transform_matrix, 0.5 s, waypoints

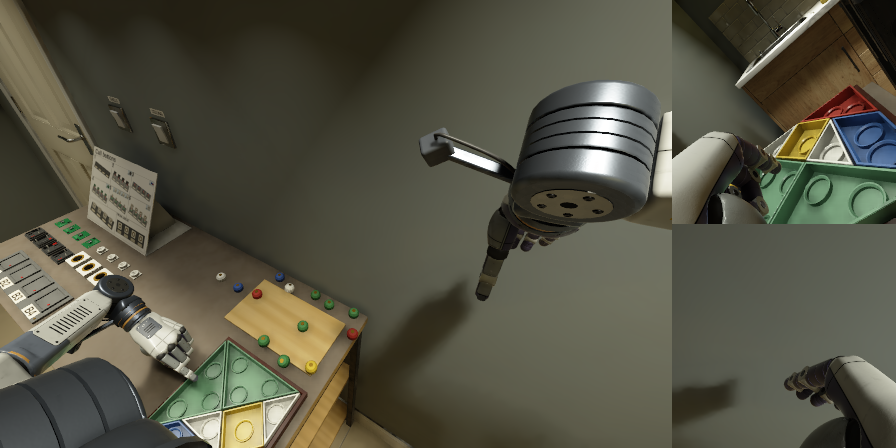R 469 5 467, 0 0 -100, 100 -9 0, 96, tips 15 -12 123, 21 106 124, 4 106 125, -13 107 122, -28 104 102. L 215 507 83, 4 -36 -93, -3 93 -37, 66, tips 15 9 124, 15 -101 125, 6 -44 75, -10 -40 66, -22 -39 59. Base. Camera 124 44 750, 67 40 -62, 51 -86 0
right matrix: 0.087 0.996 -0.002 0.469 0.996 -0.087 0.000 0.005 0.000 -0.002 -1.000 0.467; gripper: 0.096; thumb: 0.015 -0.012 0.123; index: 0.021 0.106 0.124; middle: 0.004 0.106 0.125; ring: -0.013 0.107 0.122; little: -0.028 0.104 0.102
left matrix: -0.999 -0.032 0.041 0.215 -0.044 0.930 -0.364 0.507 -0.026 -0.365 -0.931 0.083; gripper: 0.066; thumb: 0.015 0.009 0.124; index: 0.015 -0.101 0.125; middle: 0.006 -0.044 0.075; ring: -0.010 -0.040 0.066; little: -0.022 -0.039 0.059
base: 0.000 0.000 0.000

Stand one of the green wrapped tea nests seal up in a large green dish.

left matrix: -1.000 -0.019 0.015 0.303 -0.021 0.984 -0.178 0.467 -0.012 -0.178 -0.984 0.078; gripper: 0.030; thumb: 0.015 -0.016 0.125; index: 0.015 -0.076 0.125; little: -0.021 -0.039 0.059
